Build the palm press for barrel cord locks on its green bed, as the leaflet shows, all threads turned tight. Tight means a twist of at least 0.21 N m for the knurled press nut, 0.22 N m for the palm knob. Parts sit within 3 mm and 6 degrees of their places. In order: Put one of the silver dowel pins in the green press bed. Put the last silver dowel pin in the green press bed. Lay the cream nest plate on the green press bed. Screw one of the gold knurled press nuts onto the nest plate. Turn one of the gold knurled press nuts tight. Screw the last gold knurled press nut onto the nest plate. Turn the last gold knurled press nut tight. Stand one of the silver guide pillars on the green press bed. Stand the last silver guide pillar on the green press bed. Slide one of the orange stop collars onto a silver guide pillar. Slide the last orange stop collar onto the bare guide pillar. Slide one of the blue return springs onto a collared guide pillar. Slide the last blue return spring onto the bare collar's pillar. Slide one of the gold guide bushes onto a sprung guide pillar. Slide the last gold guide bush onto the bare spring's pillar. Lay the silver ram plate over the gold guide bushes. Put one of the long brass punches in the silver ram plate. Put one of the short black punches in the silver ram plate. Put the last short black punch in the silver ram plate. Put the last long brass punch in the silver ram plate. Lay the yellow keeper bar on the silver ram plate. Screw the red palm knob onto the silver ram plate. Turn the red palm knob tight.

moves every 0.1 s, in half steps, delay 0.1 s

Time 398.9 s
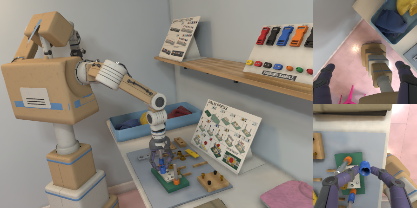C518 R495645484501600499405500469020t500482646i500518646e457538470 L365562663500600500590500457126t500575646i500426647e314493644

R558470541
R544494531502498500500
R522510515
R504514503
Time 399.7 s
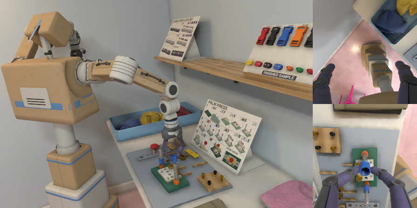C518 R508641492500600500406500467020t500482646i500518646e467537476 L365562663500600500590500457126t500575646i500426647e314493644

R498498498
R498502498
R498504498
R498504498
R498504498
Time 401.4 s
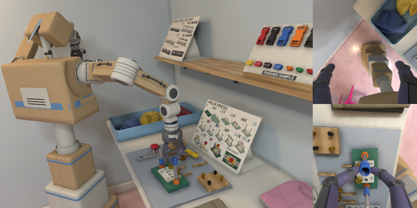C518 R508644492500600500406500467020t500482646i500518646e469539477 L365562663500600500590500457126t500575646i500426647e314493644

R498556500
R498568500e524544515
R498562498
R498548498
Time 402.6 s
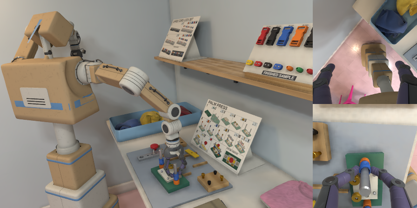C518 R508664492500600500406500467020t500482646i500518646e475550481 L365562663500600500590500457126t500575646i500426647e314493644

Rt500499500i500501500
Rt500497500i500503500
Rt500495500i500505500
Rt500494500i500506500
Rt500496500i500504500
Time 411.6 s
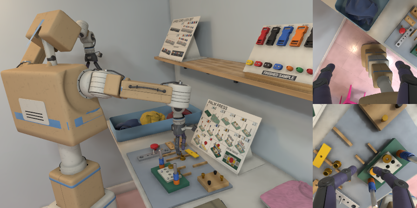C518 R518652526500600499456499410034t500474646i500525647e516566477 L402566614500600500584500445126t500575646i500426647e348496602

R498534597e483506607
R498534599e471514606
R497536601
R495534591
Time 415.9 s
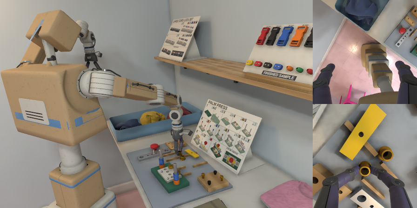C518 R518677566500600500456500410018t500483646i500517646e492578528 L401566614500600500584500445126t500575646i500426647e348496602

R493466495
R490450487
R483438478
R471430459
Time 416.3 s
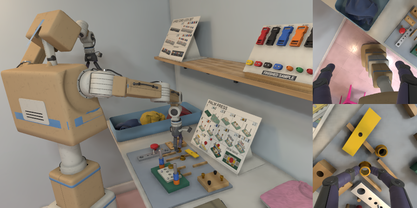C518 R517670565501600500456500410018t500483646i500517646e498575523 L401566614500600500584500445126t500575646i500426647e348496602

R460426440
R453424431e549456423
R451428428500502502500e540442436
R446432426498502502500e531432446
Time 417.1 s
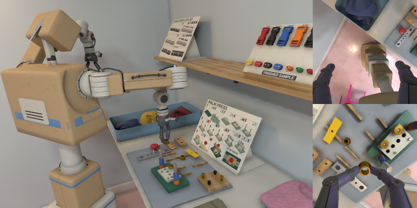C518 R499643539501600501455502411018t500483646i500517646e516553495 L401566614500600500584500445126t500575646i500426647e348496602

R458492441
R473510463
R486514482
R493508493
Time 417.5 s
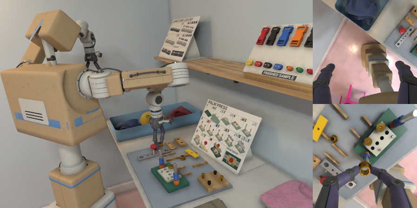C518 R492642528501600501455501411018t500483646i500517646e517549489 L401566614500600500584500445126t500575646i500426647e348496602

hold
hold
R496498499
hold
R498500498
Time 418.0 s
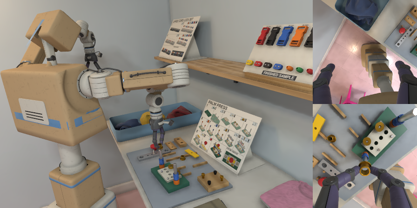C518 R492643528500600500455500411018t500483646i500517646e517550488 L401566614500600500584500445126t500575646i500426647e348496602

R500502498
R498506498
R498506498
R498504498
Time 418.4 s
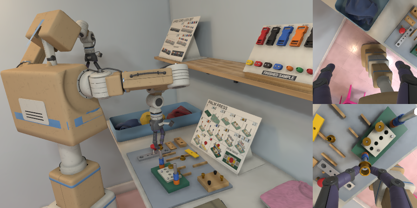C518 R492645528500600500455500411018t500483646i500517646e517551488 L402566614500600500584500445126t500575646i500426647e348496602

R498504498
R496502499
R496502499
R496502500
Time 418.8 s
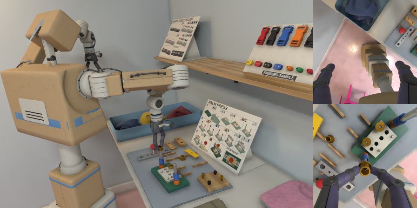C518 R492646528500600500455500411018t500483646i500517646e517551489 L402566614500600500584500445126t500575646i500426647e348496602

R498502500
hold
hold
hold
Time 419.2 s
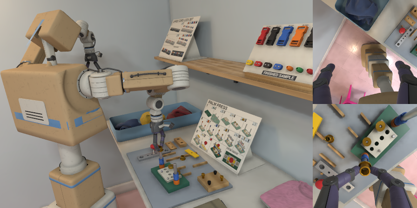C518 R492647528500600500455500411018t500483646i500517646e517552489 L402566614500600500584500445126t500575646i500426647e348496602

hold
hold
R496496497
R495496495
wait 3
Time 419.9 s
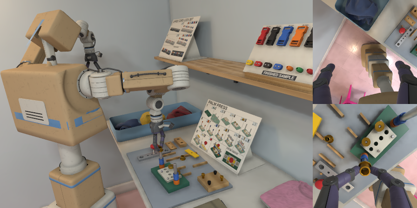C518 R492647527500600500455500411018t500483646i500517646e517552488 L401566614500600500584500445126t500575646i500426647e348496602

R498514500
R498534500
R498542500
R498540502
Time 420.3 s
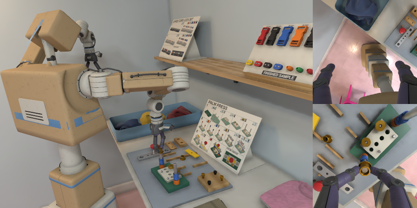C518 R492649527500600500455500411018t500483646i500517646e517554489 L401566614500600500584500445126t500575646i500426647e348496602

R498528502
R498514500
R498504498
hold
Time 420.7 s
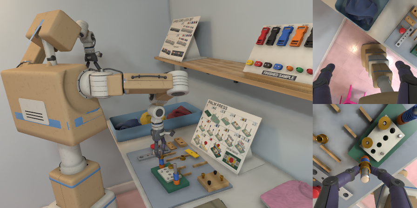C518 R492657528500600500455500411018t500483646i500517646e517558490 L402566614500600500584500445126t500575646i500426647e348496602

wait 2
Rt500505499i500492498
Rt500499500i500499500
Rt500498500i500502500
Rt500496500i500504500
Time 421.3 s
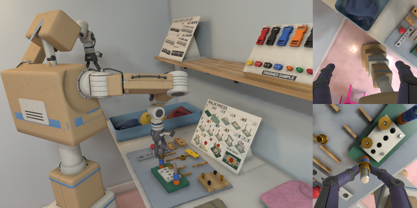C518 R492658528500600500455500411018t500482646i500517647e517558490 L402566614500600500584500445126t500575646i500426647e348496602

Rt500494500i500507500
Ri500506500
Ri500504500
hold
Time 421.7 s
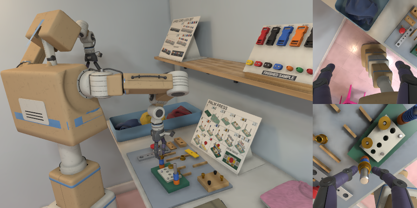C518 R492658528500600500455500411031t500476646i500523647e517558490 L401566614500600500584500445126t500575646i500426647e348496602

R496490500
R496476500
R498456498
R498438500e505460493
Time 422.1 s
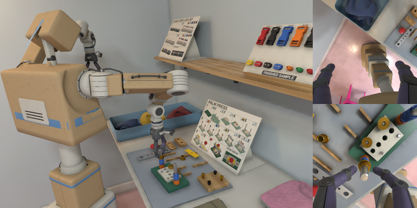C518 R492655528500600500455500411033t500475646i500525647e517557490 L402566614500600500584500445126t500575646i500426647e348496602

R502432504500510500500
R509440511500524500500
R527458525498536500500
R548482542498540500500
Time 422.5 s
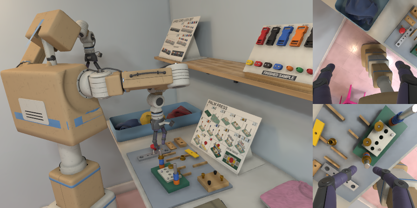C518 R493644529500600501448501414033t500475646i500525647e517550488 L401566614500600500584500445126t500575646i500426647e348496602

R559510553500540500500
R559534553500540500500
R552552548500540498500
R548562542500538498500
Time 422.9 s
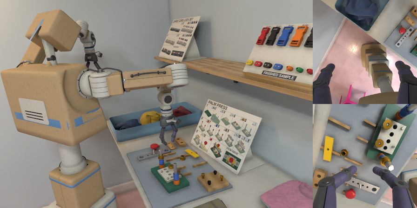C518 R504645538499600500426499433033t500475646i500525647e517551493 L402566614500600500584500445126t500575646i500426647e348496602

R545566539502538498500
R545568539502540498500
R541564537502540498500
R534554530502538498500
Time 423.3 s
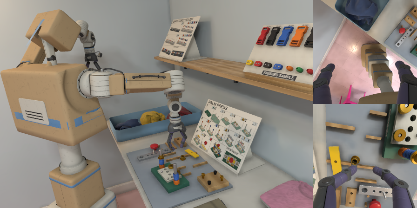C518 R516661548499600499409499460033t500475646i500525647e514559503 L402566614500600500584500445126t500575646i500426647e348496602

R523542521502540498500
R514530512502540498500
R505518505502530498500
R500506500500516498500
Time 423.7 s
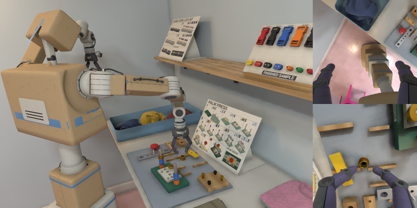C518 R521669552499600500401499487033t500475646i500525647e509567510 L402566614500600500584500445126t500575646i500426647e348496602

R496500500500504498500
hold
R498496498
R498502498
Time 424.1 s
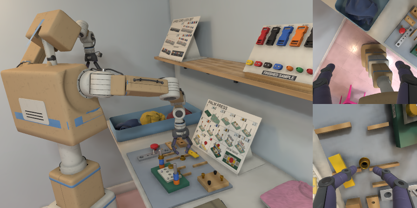C518 R521670553500600500400500490033t500475646i500525647e509568510 L401566614500600500584500445126t500575646i500426647e348496602

R498512500
R496522500
R496526499
R496522499
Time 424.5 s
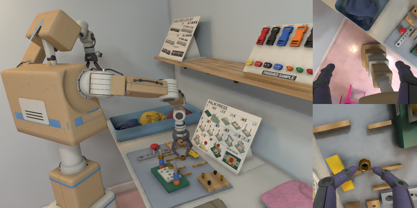C518 R521673553500600500401500490033t500475646i500525647e507570511 L402566614500600500584500445126t500575646i500426647e348496602

R498514498
R498506498
hold
hold
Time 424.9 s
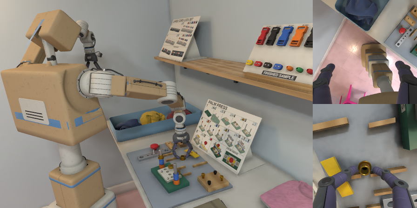C518 R521677553500600500401500490033t500475646i500525647e506573513 L402566614500600500584500445126t500575646i500426647e348496602

R496496499
hold
Rt500505500i500495500
hold
Rt500505500i500495500
Rt500505500i500495500
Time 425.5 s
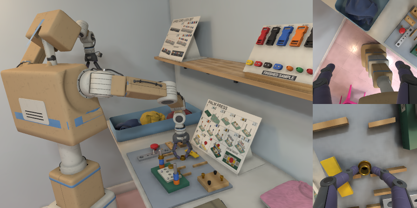C518 R521677553500600500401500490025t500479646i500521647e506573513 L401566614500600500584500445126t500575646i500426647e348496602

Rt500505500i500495500
Rt500505500i500495500
Rt500502499i500497499
Rt500505498i500492497
Rt500509496i500487494
Rt500510496i500485494
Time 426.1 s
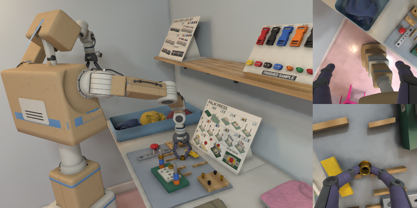C518 R521677553500600500401500490019t500482646i500518647e506573513 L402566614500600500584500445126t500575646i500426647e348496602

R498488498t500511496
R498474498
R495458493
R492448481e523462475
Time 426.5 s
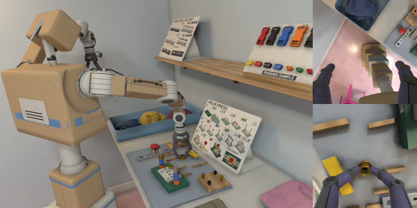C518 R521675553500600500401500490017t500483646i500517646e507572512 L402566614500600500584500445126t500575646i500426647e348496602

R489440461
R483438432
R479440412
R476444404
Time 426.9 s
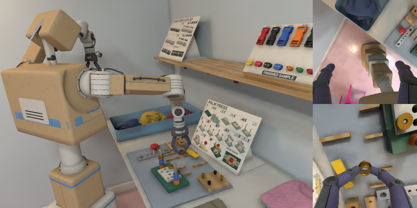C518 R519664545501600500401501490017t500483646i500517646e514563500 L402566614500600500584500445126t500575646i500426647e348496603

R475446400
R478446402
R478448404
R476448402
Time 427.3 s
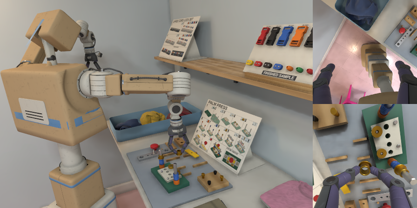C518 R515653525501600501401501490017t500483646i500517646e518556479 L401566614500600500584500445126t500575646i500426647e348496603

R475448400
R475450400
R478464406
R480484418
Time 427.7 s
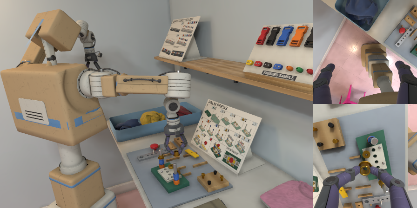C518 R511643505501600501401501490017t500483646i500517646e514552457 L401566614500600500584500445126t500575646i500426647e348496603

R485500443
R490510469
R496512486
R497506494
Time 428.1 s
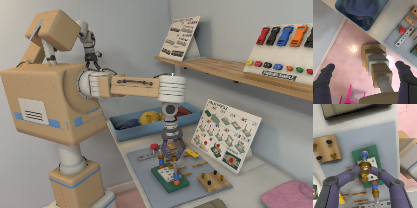C518 R508642493500600500401500490017t500483646i500517646e509551444 L401566614500600500584500445126t500575646i500426647e348496603

hold
hold
hold
R498498500
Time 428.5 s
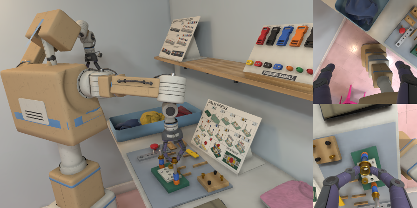C518 R508643492500600500401500490017t500483646i500517646e509551444 L402566614500600500584500445126t500575646i500426647e348496603

R498502500
R498504500
R498504500
R498504500
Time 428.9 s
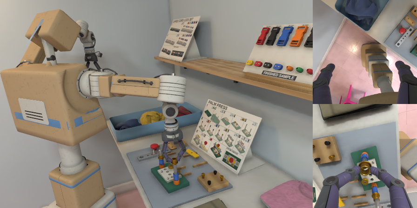C518 R508644492500600500401500490017t500483646i500517646e509552445 L402566614500600500584500445126t500575646i500426647e348496603

R498504500
R498502498
R496502499
R496502499
